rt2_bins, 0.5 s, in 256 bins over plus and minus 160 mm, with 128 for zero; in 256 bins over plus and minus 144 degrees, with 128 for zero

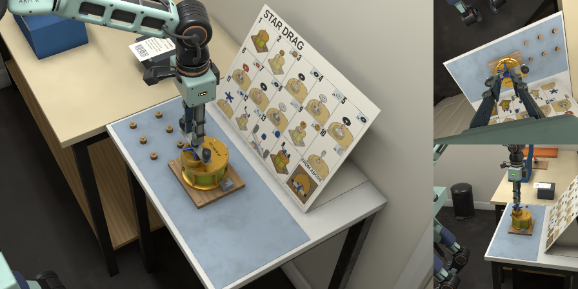R 551 -3 964, 0 0 -100, 19 98 0, 28. Base. Camera 116 -679 1857, 38 52 -76, 81 -58 1

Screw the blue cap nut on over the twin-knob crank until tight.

0 82 128 183 128 128 128 125 128 128 128
